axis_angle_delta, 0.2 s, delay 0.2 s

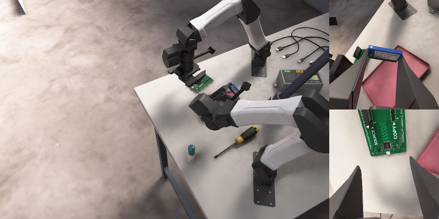R 358 -94 66, 3 -2 -100, -80 59 -4, 75. L 196 50 168, -15 -92 -36, -72 35 -59, 47. Camera 278 722 894, 16 -59 -79, -98 -19 -6

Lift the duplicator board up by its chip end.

right position: -0.4 0.2 -2.7; rotation: 0.55 0.50 -0.67 1.3
left position: 0.0 0.0 0.0; rotation: -0.09 -0.90 -0.43 0.1; gripper: 3.7
